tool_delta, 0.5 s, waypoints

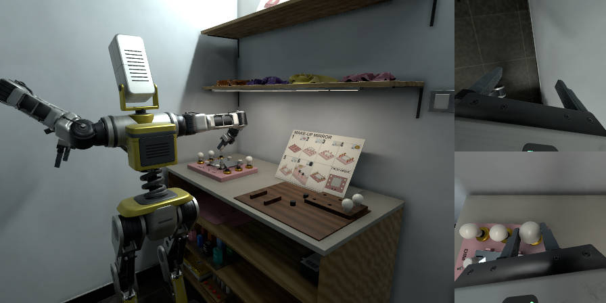R -45 376 1779, -54 73 41, 60 0 80, 40. L -798 325 1227, -33 94 -9, -27 0 96, 110. Base. Camera 493, 0 22 97, 100 1 0

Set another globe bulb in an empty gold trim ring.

R487500515500500500496 B500500500
